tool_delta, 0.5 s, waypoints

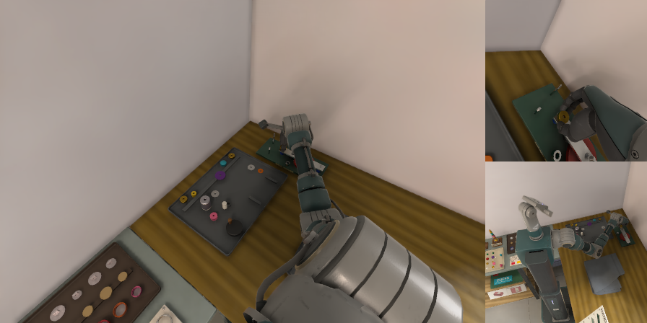R 167 626 642, -1 100 1, 19 -1 98, 20, tips 15 30 124, 24 65 125, 7 65 125, -10 42 56, -22 42 51. Base. Head -46 48. Camera 683, 0 75 67, 100 0 0

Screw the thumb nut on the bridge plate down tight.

R499500500500499621486t501512497i499495499m500495498r499502499l501499501 B500500500
